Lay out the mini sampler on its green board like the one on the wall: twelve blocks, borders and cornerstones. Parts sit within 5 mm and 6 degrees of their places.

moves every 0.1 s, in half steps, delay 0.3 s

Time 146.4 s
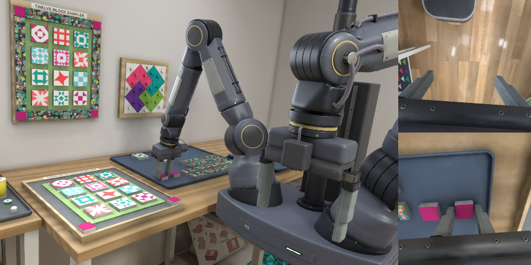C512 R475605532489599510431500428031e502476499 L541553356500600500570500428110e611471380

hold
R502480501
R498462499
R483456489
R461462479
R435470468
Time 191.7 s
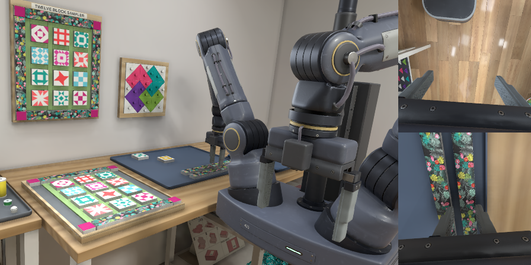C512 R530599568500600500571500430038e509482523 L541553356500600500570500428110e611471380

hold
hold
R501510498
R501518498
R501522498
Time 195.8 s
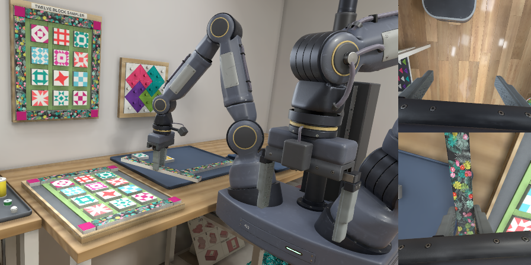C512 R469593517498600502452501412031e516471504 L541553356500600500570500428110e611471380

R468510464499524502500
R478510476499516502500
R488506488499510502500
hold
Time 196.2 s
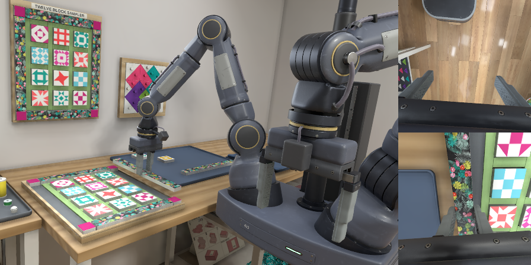C512 R460595507498600503433501426031e509474504 L541553356500600500570500428110e611471380

hold
hold
hold
R504508500
R507516499502500501500
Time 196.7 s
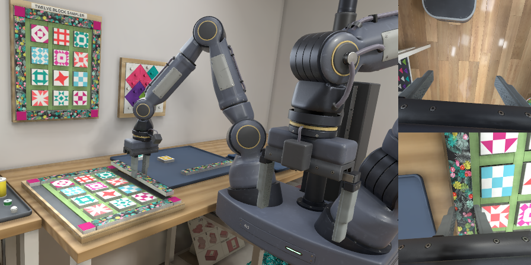C512 R458596505497600502430500429031e507475503 L541553356500600500570500428110e611471380

R508516497
R507512495
R506512496496500498500
R505516498495500496500
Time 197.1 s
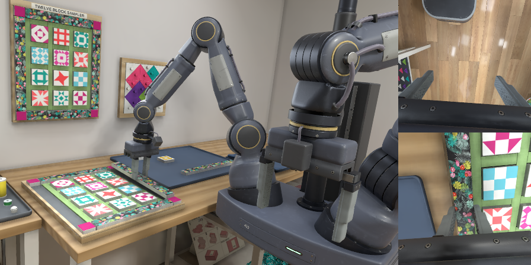C512 R459599505497600503430500429031e505475503 L541553356500600500570500428110e611471380

R505516498
R505512498498500499500
R505506498
hold
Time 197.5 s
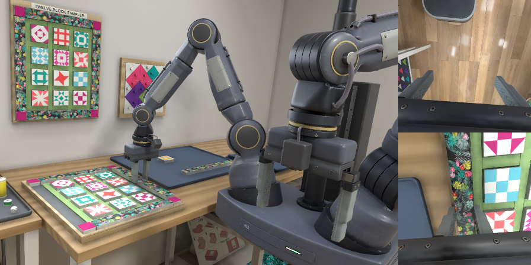C512 R458601505500600500430500429031e502477503 L540553356500600500570500428110e611471380

hold
R502498501500500500500
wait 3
R502498501500500500510
R502498501500500500508
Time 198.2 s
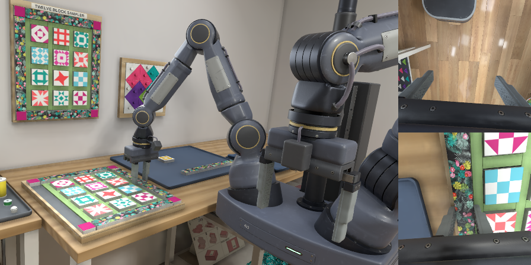C512 R458602505499600501430500429031e502477503 L541553356500600500570500428110e611471380

hold
hold
hold
hold
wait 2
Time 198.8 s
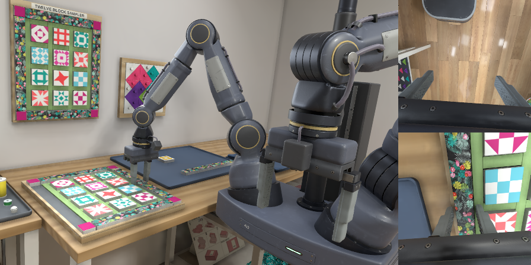C512 R458602505499600501430500429039e502477503 L541553356500600500570500428110e611471380

R504484497498500499500
R506472501497498496500
R506468523498492499500
R507474550500482500500
R509480573500474500500
R510484589500466500500
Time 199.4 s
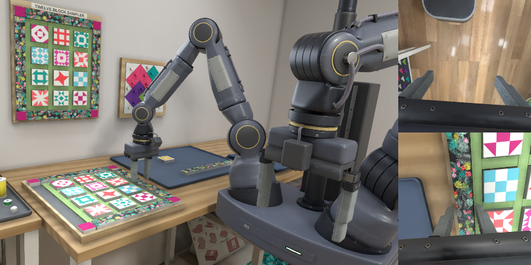C512 R459598506500600500432500427039e505476504 L541553356500600500570500428110e611471380

R518490594500462500500
R521492593500462500500
R527492589500462500500
R530494584500462500500
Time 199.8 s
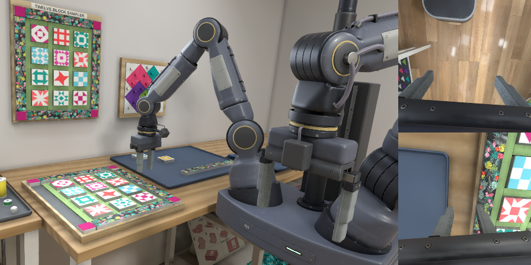C512 R461595523500600500449500414039e508475506 L541553356500600500570500428110e611471380

R535496579502460501500
R539496575502460501500
R544496573500460500500
R549498569500462500500
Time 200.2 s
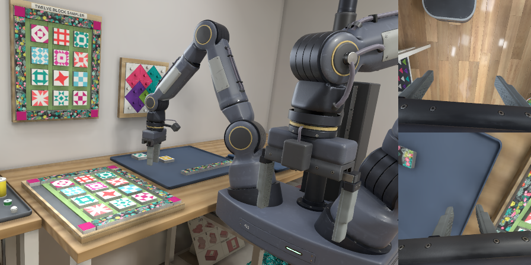C512 R466594540500600500473500404039e508476509 L541553356500600500570500428110e611471380

R552500566500462500500
R555498560502462501500
R562500555502460501500
R567502553500460500500
